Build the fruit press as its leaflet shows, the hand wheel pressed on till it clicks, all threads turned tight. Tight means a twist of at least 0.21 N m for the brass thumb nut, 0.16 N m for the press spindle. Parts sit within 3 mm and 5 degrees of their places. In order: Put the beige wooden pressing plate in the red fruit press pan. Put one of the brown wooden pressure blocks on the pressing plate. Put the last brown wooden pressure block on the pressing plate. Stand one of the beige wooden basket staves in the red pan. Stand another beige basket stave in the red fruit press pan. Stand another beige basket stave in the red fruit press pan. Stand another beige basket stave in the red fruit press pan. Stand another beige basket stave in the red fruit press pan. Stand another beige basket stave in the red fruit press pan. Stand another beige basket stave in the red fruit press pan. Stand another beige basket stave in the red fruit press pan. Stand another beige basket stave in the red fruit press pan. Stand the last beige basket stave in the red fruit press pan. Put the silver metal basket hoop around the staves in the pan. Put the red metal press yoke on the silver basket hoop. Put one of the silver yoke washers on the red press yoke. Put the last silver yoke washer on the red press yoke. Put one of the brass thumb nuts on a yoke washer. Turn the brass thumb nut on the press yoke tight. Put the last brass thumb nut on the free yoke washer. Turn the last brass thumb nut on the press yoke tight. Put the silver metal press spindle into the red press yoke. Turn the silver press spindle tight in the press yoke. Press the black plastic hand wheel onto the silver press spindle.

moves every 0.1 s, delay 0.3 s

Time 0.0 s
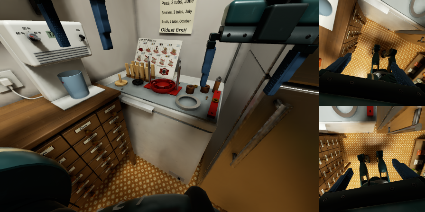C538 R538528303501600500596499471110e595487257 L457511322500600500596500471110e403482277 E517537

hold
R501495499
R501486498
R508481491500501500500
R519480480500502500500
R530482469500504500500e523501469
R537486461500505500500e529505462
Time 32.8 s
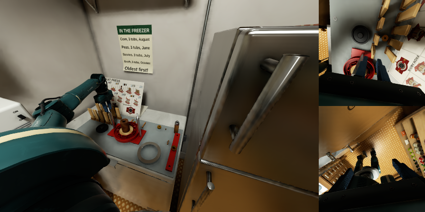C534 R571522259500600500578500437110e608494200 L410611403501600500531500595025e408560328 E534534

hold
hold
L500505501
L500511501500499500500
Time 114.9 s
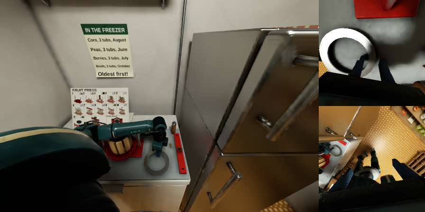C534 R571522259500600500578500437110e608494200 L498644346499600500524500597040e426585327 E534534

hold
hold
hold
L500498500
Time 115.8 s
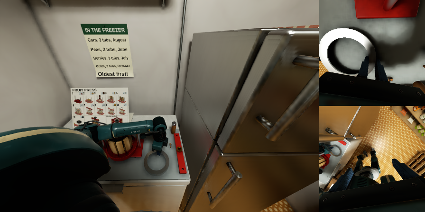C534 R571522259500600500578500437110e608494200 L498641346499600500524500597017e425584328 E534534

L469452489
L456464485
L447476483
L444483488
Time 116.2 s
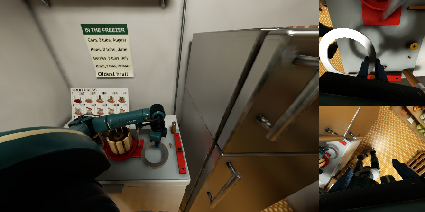C534 R571522259500600500578500437110e608494200 L494622345500600500523500597017e422577330 E534534

L444485497
L451485516
L459485536
L466486549
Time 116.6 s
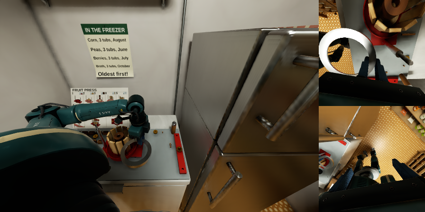C534 R571522259500600500578500437110e608494200 L470609339500600501523499597017e395550318 E534534

L472488553500501500500
L478496545
L484505533
L491514519
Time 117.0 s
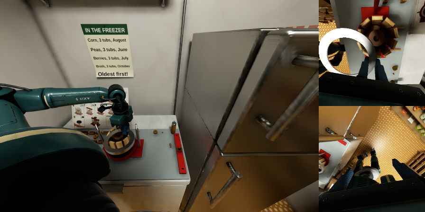C534 R571522259500600500578500437110e608494200 L454603352500600500523500597017e391539313 E534534

L497519507
L500513501500500501500
L501505499
hold
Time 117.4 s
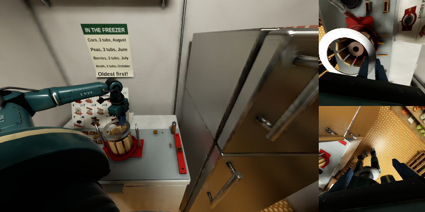C534 R571522259500600500578500437110e608494200 L447605367500600500524500597017e393544315 E534534

hold
L499503500
L499507500501500499500
L500511500
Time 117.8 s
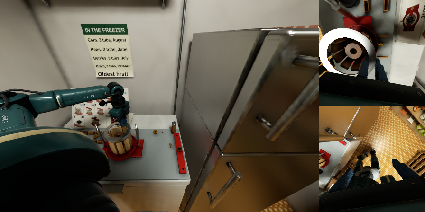C534 R571522259500600500578500437110e608494200 L447608367499600500524500597017e393545316 E534534

L500512499500500500500
L500510500
L500506500
L500503500
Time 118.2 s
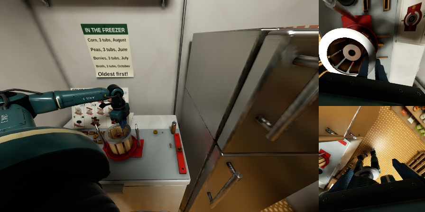C534 R571522259500600500578500437110e608494200 L446613367500600501524499597017e393545316 E534534

hold
L500500500
hold
L500500500500500500513
hold
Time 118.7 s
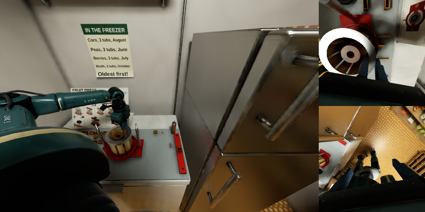C534 R571522259500600500578500437110e608494200 L446614367500600501524499597017e393546316 E534534

hold
hold
L500499500
L500491500
L501482500
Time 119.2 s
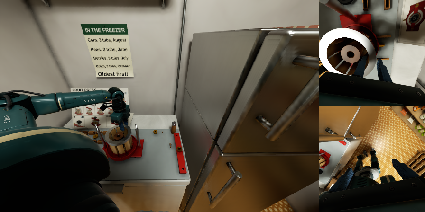C534 R571522259500600500578500437110e608494200 L446614367500600501524499597030e393546316 E534534

L507477502500503500500
L516479504500507501526
L531491509500512501500
L545505511500518501500
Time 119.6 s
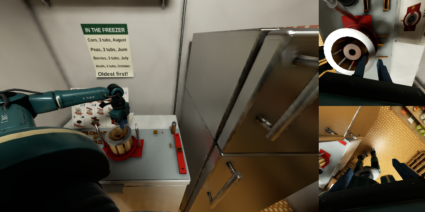C534 R571522259500600500578500437110e608494200 L448608368500600501526499597030e393546316 E534534

L554513508500522501500
L558515502500525501500
L557515495501526501500
L557515488501527501500
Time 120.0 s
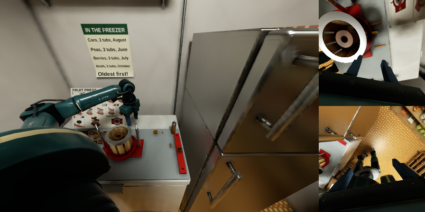C534 R571522259500600500578500437110e608494200 L463607371499600501546500589056e402559323 E534534

L554515481501526501500
L553515475501526500500
L553515472501526500500
L552514472501525500500
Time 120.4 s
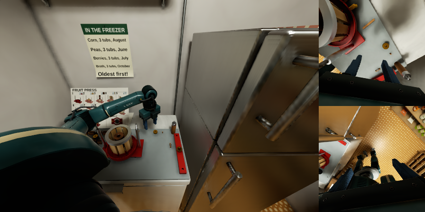C534 R571522259500600500578500437110e608494200 L491615367497600502580501560056e426574334 E534534

L551514472501525500500
L548515474501524500500
L539520479501519500500
L528525485501514500500
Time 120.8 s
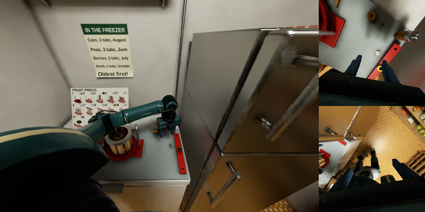C534 R571522259500600500578500437110e608494200 L514621354498600504597501524056e443580336 E534534

L514525492500507499500
L504521497500502499500
L500512499
L500503500500500500500
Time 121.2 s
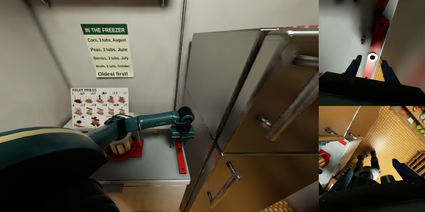C534 R571522259500600500578500437110e608494200 L527630348498600506600502503056e453583335 E534534

L500500501
hold
L500501500
L500507500499500500500
L499515500
L499518500499499500500
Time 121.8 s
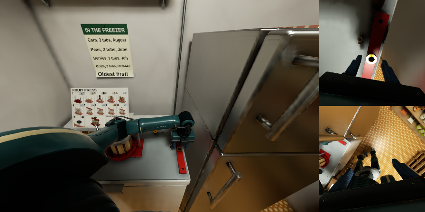C534 R571522259500600500578500437110e608494200 L527634348499600506600501502056e453585334 E534534

L500517500498499499500
L500510500
L500503500500500500460
L499500500500500500460
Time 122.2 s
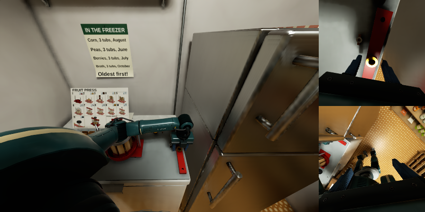C534 R571522259500600500578500437110e608494200 L527640348499600504600501503056e453587333 E534534

L500500500500500500460
L500500500500500500460
L500500499500500500463
hold
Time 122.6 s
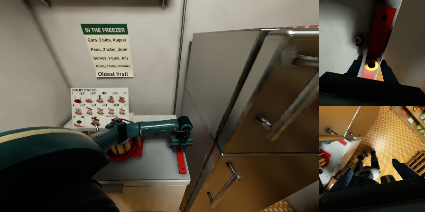C534 R571522259500600500578500437110e608494200 L527642348499600503600501503042e453587333 E534534

L500498500
L500490500e500500500
L500477500
L501458500
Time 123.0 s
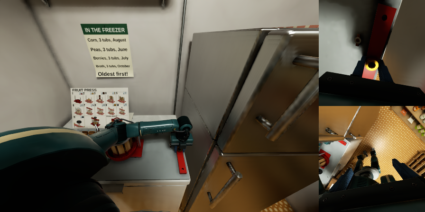C534 R571522259500600500578500437110e608494200 L527642348499600503600501503034e453587333 E534534

L500441501
L499434500e502465518
L496435500500498500500e497452522
L483440501500491500500e484445520
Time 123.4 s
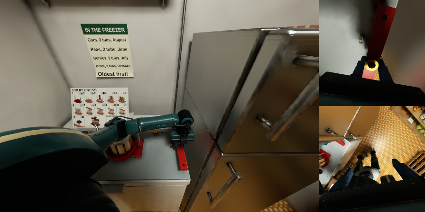C534 R571522259500600500578500437110e608494200 L527626348499600503600500503034e453582336 E534534

L468447503500483500500e469448513
L453461504499475500500e457464503
L442474504499469500500
L438483504499467500500
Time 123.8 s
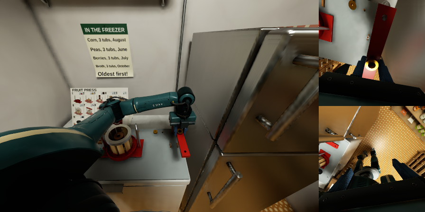C534 R571522259500600500578500437110e608494200 L519600348499600503599500516034e446561343 E534534

L437485505499466500500
L437486505499466500500
L436487505499466500500
L436487505500466500500
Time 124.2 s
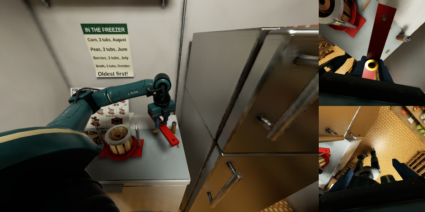C534 R571522259500600500578500437110e608494200 L497592349499600502583500555034e428555340 E534534

L437486505500466500500
L438486505500467500500
L441489504500469500500
L452496503500474500500
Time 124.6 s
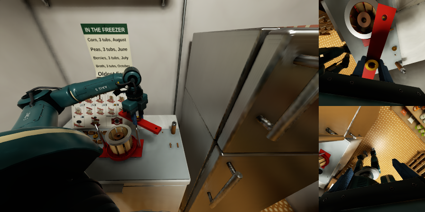C534 R571522259500600500578500437110e608494200 L469587351499600501545500589034e404549327 E534534

L466505503500482500500
L482514502500491500500
L494517501500496500500
L499511500
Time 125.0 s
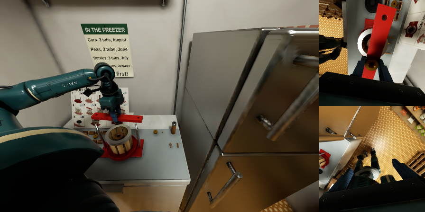C534 R571522259500600500578500437110e608494200 L445585353500600500501500600034e387539306 E534534

hold
hold
hold
hold
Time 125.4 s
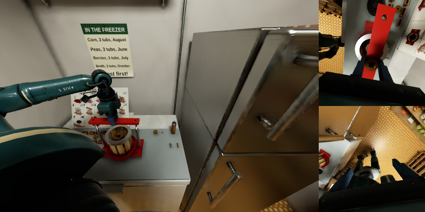C534 R571522259500600500578500437110e608494200 L443591353500600500498500600034e386538304 E534534

L501501500500500498500
L502503500501500496500
L501502499
L500500499500500499500
L500503500
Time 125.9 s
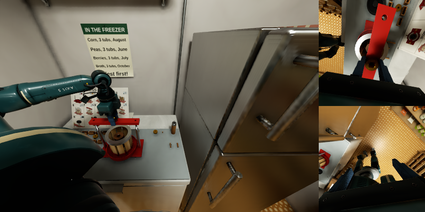C534 R571522259500600500578500437110e608494200 L443592353503600501498499600034e385538303 E534534

L500506500
L500504499
hold
hold
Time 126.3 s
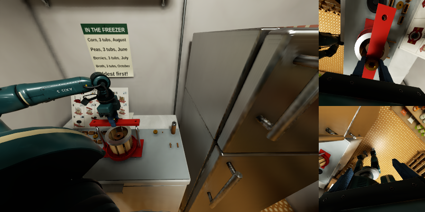C534 R571522259500600500578500437110e608494200 L443593353504600501498500600034e385537303 E534534

hold
L500511500
L500521500
L501517500
L501507500
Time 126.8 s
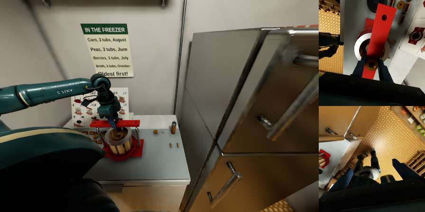C534 R571522259500600500578500437110e608494200 L443594353504600501498499600034e385537303 E534534

L500501500
hold
hold
hold
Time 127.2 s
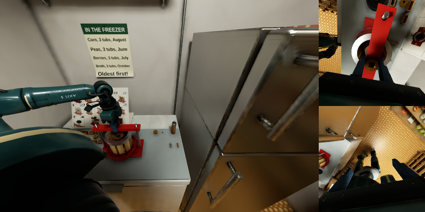C534 R571522259500600500578500437110e608494200 L443602353503600501498499600034e386537304 E534534

L500500500500500499514
hold
hold
hold
L500495499
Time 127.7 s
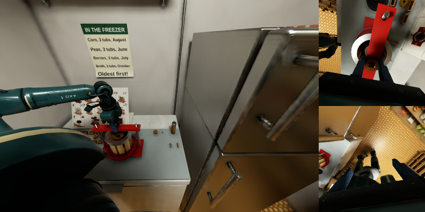C534 R571522259500600500578500437110e608494200 L443602353504600501498499600043e385537303 E534534

L500486499
L498472498
L494457497
L482455490500500501482
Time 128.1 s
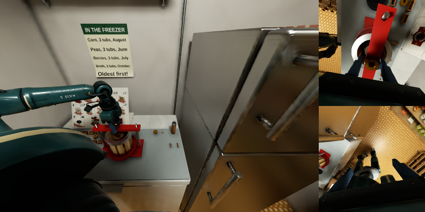C534 R571522259500600500578500437110e608494200 L443600353504600501498499600048e385537303 E534534

L467465482e488491467
L455478475499500501500e485490452
L449491471499500502500e487489444
L446498469e492489440
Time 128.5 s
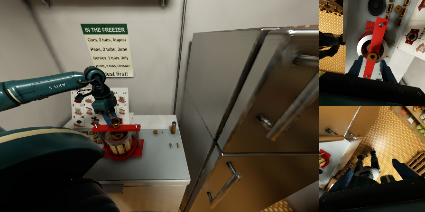C534 R571522259500600500578500437110e608494200 L437583350504600501498499600038e381534294 E534534

L446500470500500502500e496494440
L450502472
L455505475499500501500
L467510482499500501500
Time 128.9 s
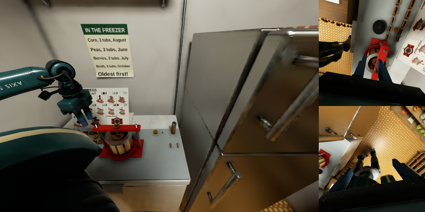C534 R571522259500600500578500437110e608494200 L418579339502600500498500600030e378531274 E534534

L482516491
L493514497
L498507500500500501500
hold
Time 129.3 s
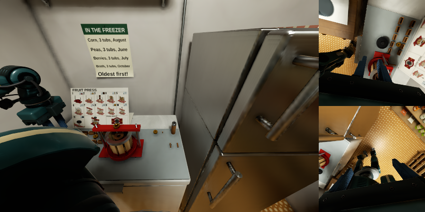C534 R571522259500600500578500437110e608494200 L398583327501600500498500600030e379530254 E534534

hold
B501499500
B504495497
B510488492
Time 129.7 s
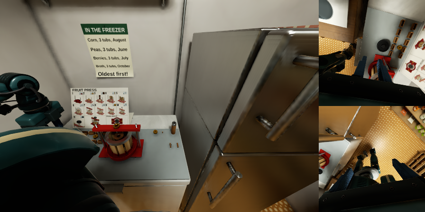C534 R571522259500600500578500437110e608494200 L396586327500600500498500600030e379530254 E534534

L502499500 B517480487
B523474484
B526470482
B525470482
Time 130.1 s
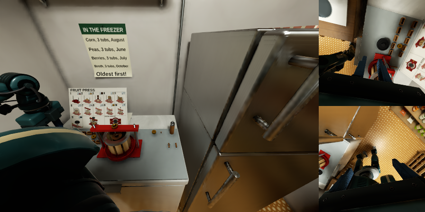C534 R571522259501600500578499437110e609494200 L397586327500600500498500600030e380531254 E534534

B522474484
B518480487
B511487491
B504495497
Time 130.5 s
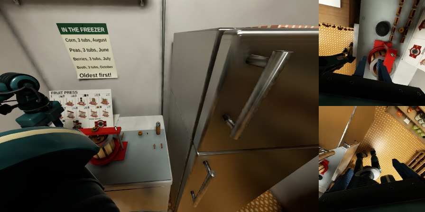C534 R571522259500600500578500437110e609494200 L397585327500600500498500600030e380530255 E534534

hold
hold
hold
hold
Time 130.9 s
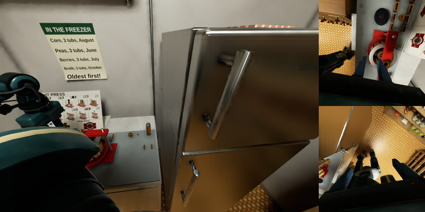C534 R571522259500600500578500437110e608494200 L396585327500600500498500600030e378530254 E534534

hold
hold
hold
hold
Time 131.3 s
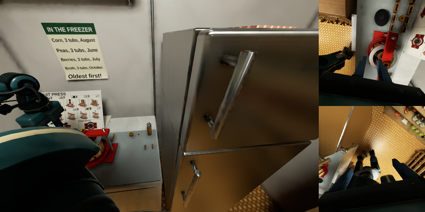C534 R571522259500600500578500437110e608494200 L397585327500600500498500600030e379530254 E534534

L500498500
L499491499
L495484498
L481484495
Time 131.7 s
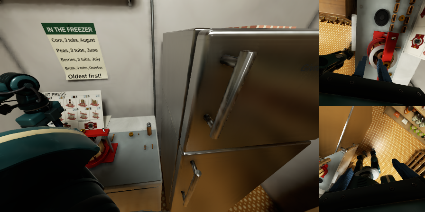C534 R571522259500600500578500437110e608494200 L397585327500600500498500600030e379530254 E534534

L467488490
L453494486
L445499483e504505482
L442501482e503506486
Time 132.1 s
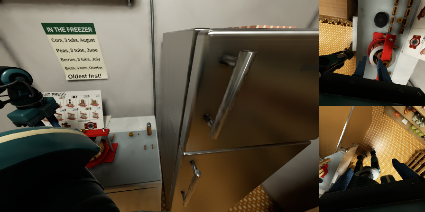C534 R571522259500600500578500437110e608494200 L393580326500600500498500600030e380529252 E534534

L441501483e501506493
L440501483e500504498
L441501482e499503502
L441501482e497503508
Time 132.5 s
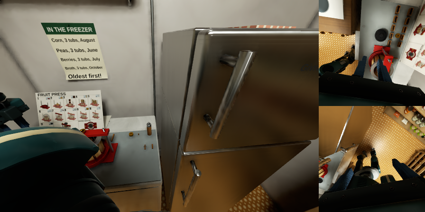C534 R571522259500600500578500437110e608494200 L367579317501600500498500600030e381531244 E534534

L442502483
L447505485
L457509488
L472513493
